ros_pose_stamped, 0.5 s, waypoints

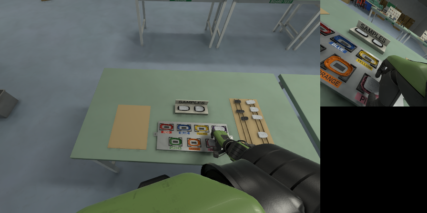R 262 -359 16, 2 6 -100, 95 -33 0, 26, tips 16 18 107, 16 75 108, 7 43 73, -10 40 66. Base. Camera 117 -21 749, 52 -16 -84, -29 -96 0
pose: {position: {x: 0.2617, y: -0.3590, z: 0.0162}, orientation: {x: -0.814, y: -0.580, z: -0.023, w: 0.019}}
gripper: {position: 0.0262}
thumb: {thumb_x: 0.0158, thumb_y: 0.0181, thumb_z: 0.1067}
index: {index_x: 0.0164, index_y: 0.0752, index_z: 0.1076}
middle: {middle_x: 0.0066, middle_y: 0.0434, middle_z: 0.0734}
ring: {ring_x: -0.0097, ring_y: 0.0400, ring_z: 0.0655}
base: {forward: 0.0000, left: 0.0000, turn_left: 0.000}

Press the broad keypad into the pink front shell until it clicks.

pose: {position: {x: 0.2620, y: -0.3583, z: 0.0211}, orientation: {x: -0.811, y: -0.585, z: -0.023, w: 0.018}}
gripper: {position: 0.0194}
thumb: {thumb_x: 0.0178, thumb_y: 0.0271, thumb_z: 0.1067}
index: {index_x: 0.0174, index_y: 0.0672, index_z: 0.1076}
middle: {middle_x: 0.0066, middle_y: 0.0434, middle_z: 0.0746}
ring: {ring_x: -0.0097, ring_y: 0.0400, ring_z: 0.0657}
base: {forward: 0.0000, left: 0.0000, turn_left: 0.001}
